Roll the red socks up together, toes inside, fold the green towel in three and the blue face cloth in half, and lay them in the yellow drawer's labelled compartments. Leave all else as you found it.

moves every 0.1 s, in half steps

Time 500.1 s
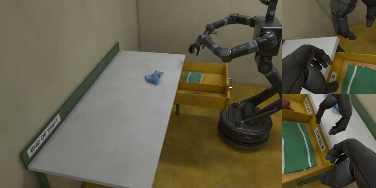C534 R640755829494600496415493448036t515521624i521572626m504572625r487573622l473575610e731697879 L620754802499600503547503412042t515482624i521425625m504424625r487424622l473422609e663718707

hold
hold
hold
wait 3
R503498496
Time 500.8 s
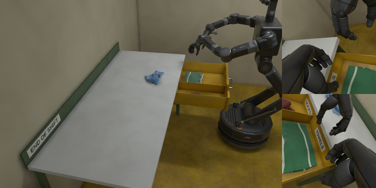C534 R639755830494600496415493448036t515521624i521572626m504572625r487573622l473575610e731698879 L619754802498600503547504412042t515482624i521425625m504424625r487424622l473422609e663717708

R503498494
L503498496500502500500
hold
hold
hold
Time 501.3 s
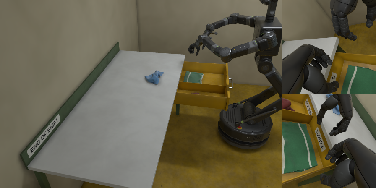C534 R640755829494600496415493448036t515521624i521572626m504572625r487573622l473575610e731698879 L619754802499600503546504411042t515482624i521425625m504424625r487424622l473422609e663717708

B500501499
B502505497
B505512495
B507519492
